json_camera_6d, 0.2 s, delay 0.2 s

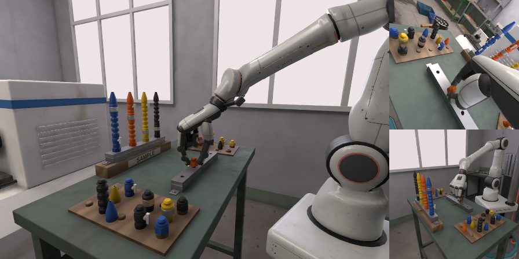R -1 103 643, -1 98 20, -100 1 -7, 8, tips 21 47 176, 22 88 177, 10 63 89, -14 60 79, -31 60 72. Base. Camera 1108, 1 -98 -20
{"arm": {"position": [-0.001, 0.103, 0.643], "rotation": [0.074, 0.197, -0.978, -0.997, 0.008, -0.074], "gripper": 0.008, "thumb": [0.021, 0.047, 0.176], "index": [0.022, 0.088, 0.177], "middle": [0.010, 0.063, 0.089], "ring": [-0.014, 0.060, 0.079], "little": [-0.031, 0.060, 0.072]}, "base": [0.000, 0.000, 0.000]}

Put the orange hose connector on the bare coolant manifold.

{"arm": {"position": [-0.001, 0.108, 0.644], "rotation": [0.074, 0.197, -0.978, -0.997, 0.007, -0.074], "gripper": 0.000, "thumb": [0.022, 0.053, 0.174], "index": [0.023, 0.082, 0.175], "middle": [0.009, 0.063, 0.091], "ring": [-0.014, 0.059, 0.080], "little": [-0.031, 0.060, 0.073]}, "base": [0.000, 0.000, 0.000]}
